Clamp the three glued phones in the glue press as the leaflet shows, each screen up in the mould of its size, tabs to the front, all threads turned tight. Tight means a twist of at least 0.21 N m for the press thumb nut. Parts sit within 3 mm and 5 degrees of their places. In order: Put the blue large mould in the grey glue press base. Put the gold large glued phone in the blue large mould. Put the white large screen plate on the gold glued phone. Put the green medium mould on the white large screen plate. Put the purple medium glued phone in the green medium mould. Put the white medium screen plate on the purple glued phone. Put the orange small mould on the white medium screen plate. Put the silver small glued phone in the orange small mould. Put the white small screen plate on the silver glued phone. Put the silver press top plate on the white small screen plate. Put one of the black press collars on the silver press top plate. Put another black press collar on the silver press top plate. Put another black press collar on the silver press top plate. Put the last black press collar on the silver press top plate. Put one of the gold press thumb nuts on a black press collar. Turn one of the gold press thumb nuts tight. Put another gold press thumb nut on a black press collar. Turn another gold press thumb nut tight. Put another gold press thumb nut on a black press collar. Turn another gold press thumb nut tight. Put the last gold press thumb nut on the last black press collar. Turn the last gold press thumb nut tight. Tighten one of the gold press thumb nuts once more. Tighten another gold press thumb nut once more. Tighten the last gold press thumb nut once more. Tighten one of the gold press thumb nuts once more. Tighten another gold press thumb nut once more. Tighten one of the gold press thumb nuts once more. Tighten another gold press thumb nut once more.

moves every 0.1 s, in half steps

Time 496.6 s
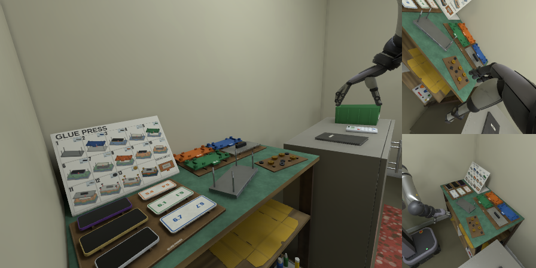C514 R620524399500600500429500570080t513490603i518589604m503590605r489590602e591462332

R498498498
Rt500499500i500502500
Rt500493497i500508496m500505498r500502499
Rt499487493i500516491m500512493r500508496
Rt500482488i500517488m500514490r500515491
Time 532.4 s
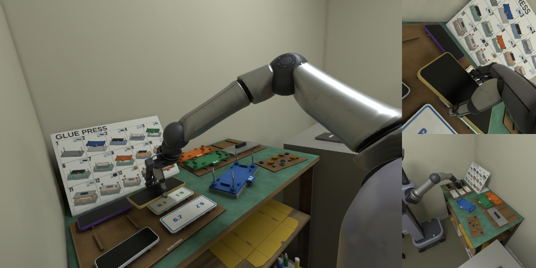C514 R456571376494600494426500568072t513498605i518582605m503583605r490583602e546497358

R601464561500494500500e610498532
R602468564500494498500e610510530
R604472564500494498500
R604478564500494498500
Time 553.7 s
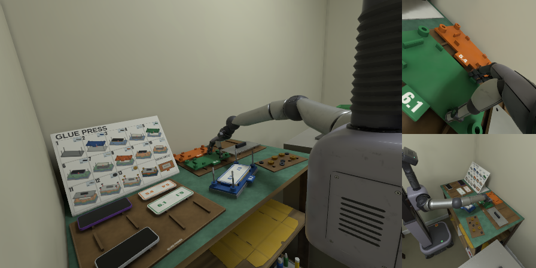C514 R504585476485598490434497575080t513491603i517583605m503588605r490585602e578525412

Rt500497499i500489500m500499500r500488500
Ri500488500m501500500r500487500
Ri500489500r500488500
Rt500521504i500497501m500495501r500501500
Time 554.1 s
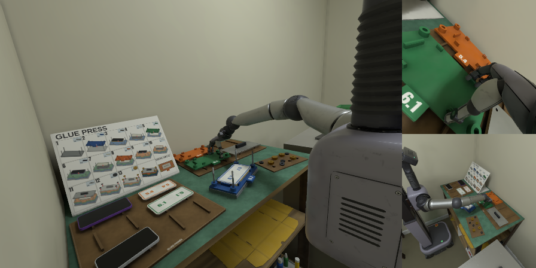C514 R504585476484598491434497575078t513488602i517570605m503588605r490573602e579525412

Rt501536503i500493500m500491501
Rt502545499i500488499m500487501
Rt501537497m500484501
Rt501534495i500490498m501476500r500498500
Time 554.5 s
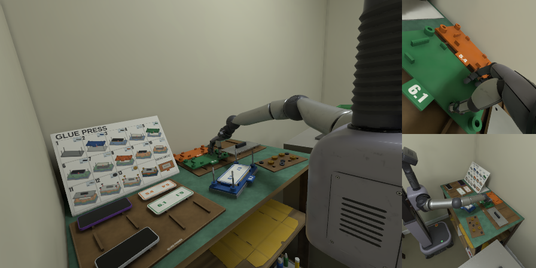C514 R504585475485598490434498575059t514504606i517559605m503593604r490577602e578525412

Rt500532494m501472499r500496500
Ri500496499
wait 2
Rt499533494m502470500r500498500
R498494500
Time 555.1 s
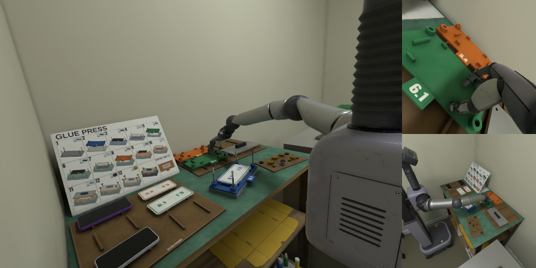C514 R504585475485598490434498575056t514504605i517553604m502593604r490573602e578525412

R498484498
R498468498
R498450498
R498440498
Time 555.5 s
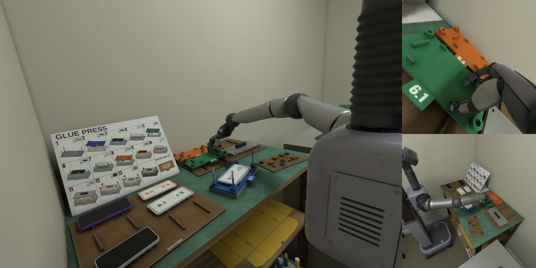C514 R504581476485598490434497575056t513504605i517553604m502593604r490572602e579523411

R498434498
R500444498
hold
hold
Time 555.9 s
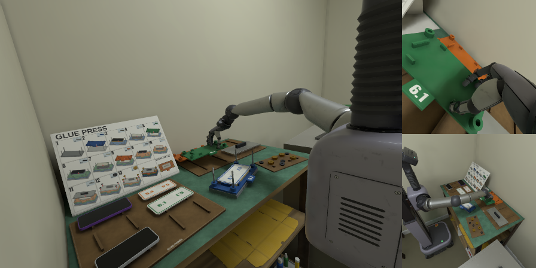C514 R504572476485598490434497575056t513504605i517553604m502593604r490572602e579519411

R498494498
Rt498533494m502469500
hold
R504490489500498502500
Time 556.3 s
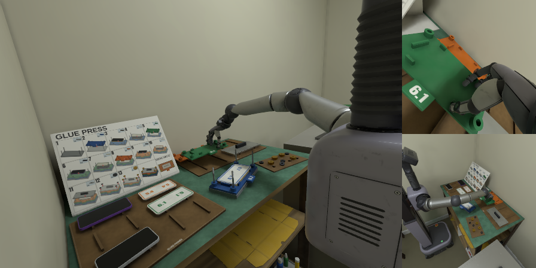C514 R504571476485598490434497575056t513504605i517553604m503593604r490572602e579519410

R511480472500494502500
R524462449500488502500
R534444427500484502500
R543440410498480502500
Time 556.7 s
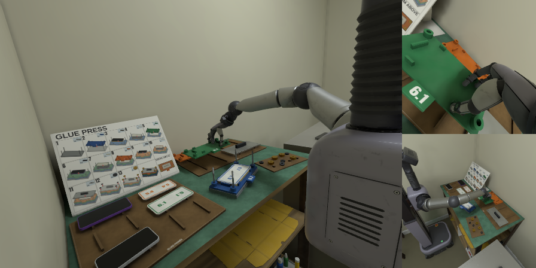C514 R507567470485598490431497572056t512504605i517553604m503594604r490572602e588514409

R547444399498476502500e600478476
R549462389496474501500e602496474
R552480383498472502500e602512474
R552494383498470502500
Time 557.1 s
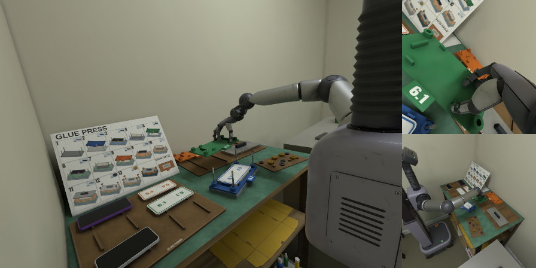C514 R516559450486598486420497560056t512504605i517553604m503594604r490573602e605512404

R552498385498472502500
R545502400496476501500
R535502421496480501500
R522502449
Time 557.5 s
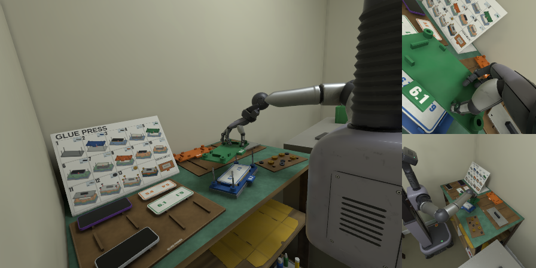C514 R524559434487598483413496549056t512504605i517553604m503594604r490573602e619517400

R511500474498492500500
hold
Rt500532494m502468499r499499501
hold
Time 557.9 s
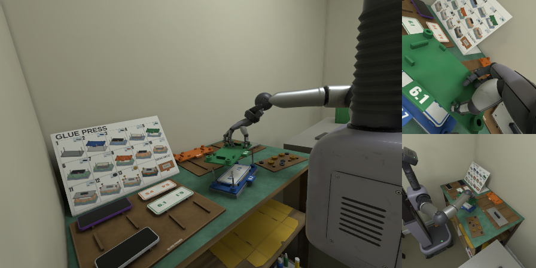C514 R526560429488598482410497544056t512504605i517553604m503593604r490572602e622519399

hold
hold
hold
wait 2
R499500496500502500500
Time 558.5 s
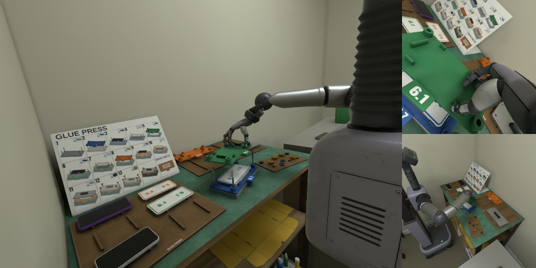C514 R526560429488598482410497544056t512504605i517553604m503593604r490572602e621519399

R501502492
R504502491
R506502489500502500500t501532495m502467500r499500500
R506504487
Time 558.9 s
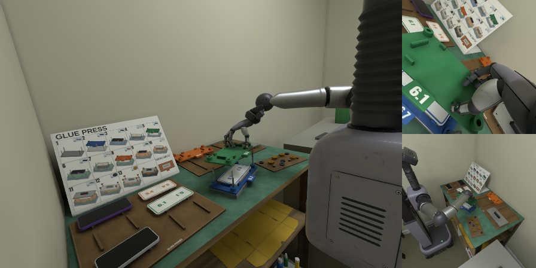C514 R527560428488598482411497545056t512504605i517553604m503593604r490572602e622520399

R508504487502502498500
R508504489
R506504489502502500500
R506504489500502500500
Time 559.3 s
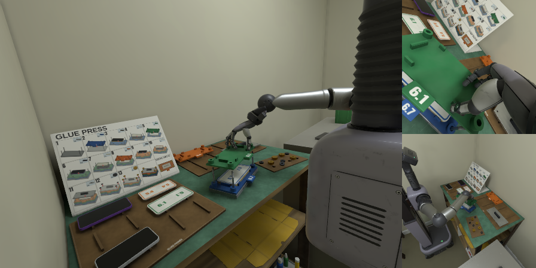C514 R528561427488598483411497546056t512504605i517553604m503593604r490572602e624521398

R506504489500502500500
R506506491
R503508492500502500500
R501512496
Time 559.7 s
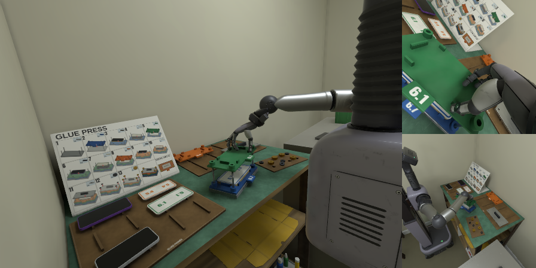C514 R529563425488598484412497547056t512504605i517553604m503593604r490572602e626523397

R498512498
R498512498
R498510498
R498510498
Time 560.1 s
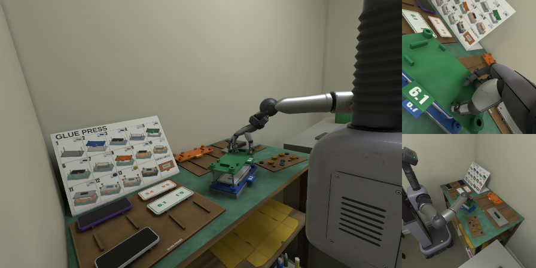C514 R529565425488598484412497548056t512504605i517553604m503593604r490572602e626524397

R498512498
R500512498
R500512498t502532494m501466499
R500512498
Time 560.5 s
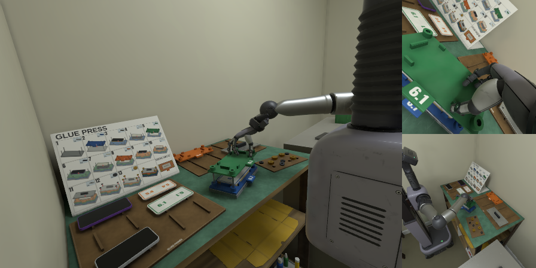C514 R529568425488598484412497548056t512504605i517553604m503593604r490572602e626524397

R498512498
R498512498
R498510498
R498510498
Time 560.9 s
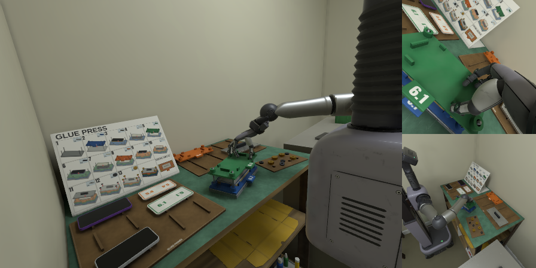C514 R529570425488598484412497548056t512504605i517553604m503593604r489572602e626525397

R498512498
R498498498
hold
hold
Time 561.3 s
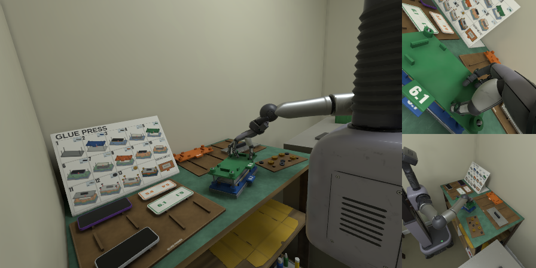C514 R529571425488598484412497548056t512504604i517553604m503593604r489572602e626525398

hold
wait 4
R498500500500498500500
R498502500
R498508500
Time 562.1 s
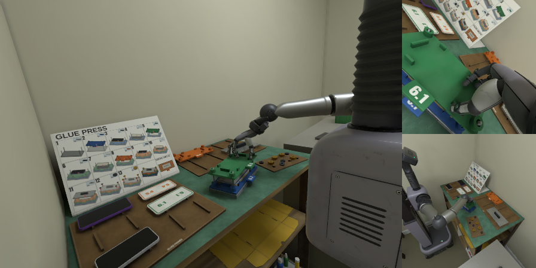C514 R529571425488598484412497547056t512504604i517553604m503593604r489572602e626525398

R500512498
R500498498
hold
hold
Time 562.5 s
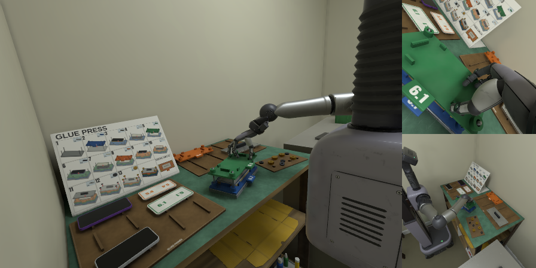C514 R529571425488598483412497547056t513504604i517553604m503593604r489572602e626524398

hold
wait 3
R498496500
R500492500502498502500
Rm502465499
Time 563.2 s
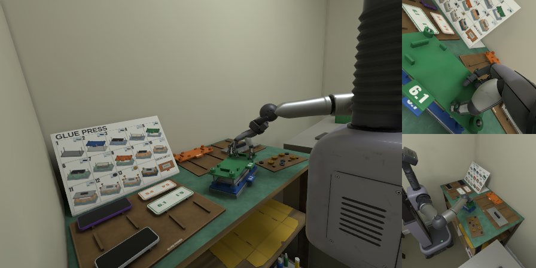C514 R529570425488598484412497547056t513504604i517553604m503593604r489572602e626525397

R500496500
R498502498500500500500
R498508498
R498510498
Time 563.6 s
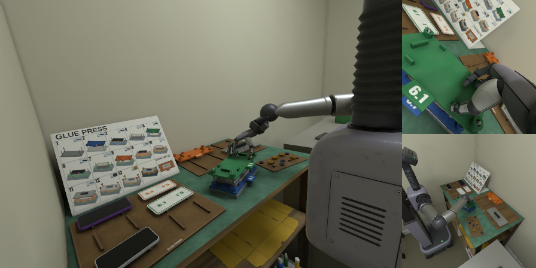C514 R529571425488598484411496546056t513504604i517553604m503593604r489572602e626525397

R498512498
R498512498
R498512498
R500512498
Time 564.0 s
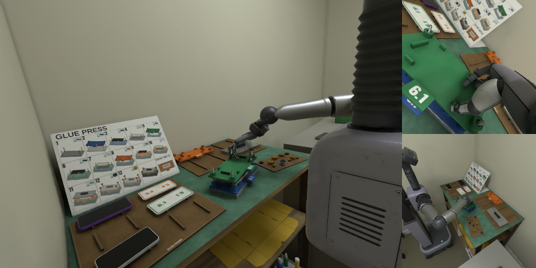C514 R529573425488598484411496546056t513504604i517553604m503593604r489572602e626525398

R500512498t500532495
R500512500
R498512500
R498512500
